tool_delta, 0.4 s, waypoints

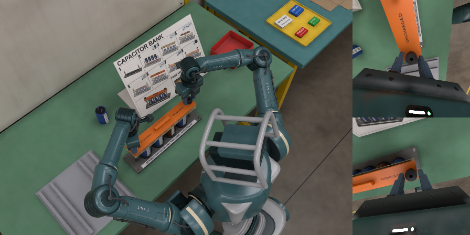R 35 1251 856, 1 100 0, 74 -1 67, 37. L -187 1252 640, -1 100 -1, 30 -1 -95, 37. Base. Camera 1394, -1 85 52, 100 1 0

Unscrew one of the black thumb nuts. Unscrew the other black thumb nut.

R500500500500499611500 L500500500500500610500 B500500500
